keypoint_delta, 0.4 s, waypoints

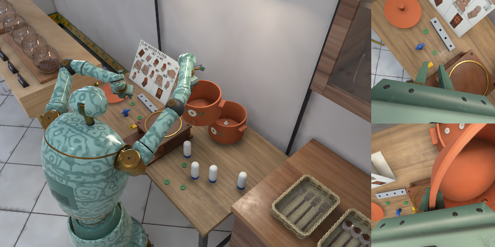R 8 1129 1340, 6 100 2, 61 -2 -79, 8. L -346 1171 1353, 7 89 45, 99 0 -16, 26. Base. Camera 1429, -1 72 70, 100 1 0

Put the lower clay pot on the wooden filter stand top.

R348535547513500492487501498 L499499499500500500500500500 B500500500
